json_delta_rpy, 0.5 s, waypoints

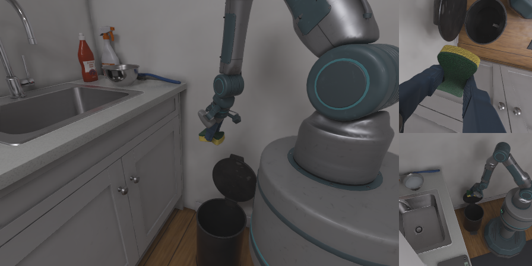R 485 -99 782, 39 -8 -92, -27 94 -19, 40. Camera -36 451 1163, 65 -62 -43, -69 -73 1

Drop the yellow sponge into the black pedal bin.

{"arm": {"position": {"x": -40.3, "y": -1.3, "z": -119.8}, "rotation": {"roll": 2.6, "pitch": -1.1, "yaw": 0.6}, "grip": 0.42}}
